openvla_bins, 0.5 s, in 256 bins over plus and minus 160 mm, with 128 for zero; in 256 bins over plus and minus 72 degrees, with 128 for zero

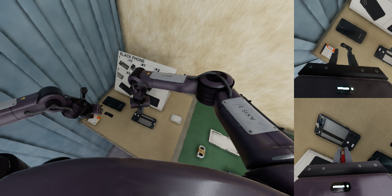R -41 82 689, 0 59 81, -99 10 -7, 10. L -287 71 617, 0 16 99, 100 0 0, 30. Base. Head 5 54. Camera 1513, 0 -59 -81

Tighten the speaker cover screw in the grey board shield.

129 124 123 128 104 96 0 128 128 128 128 128 128 69 128 128 128 128 128
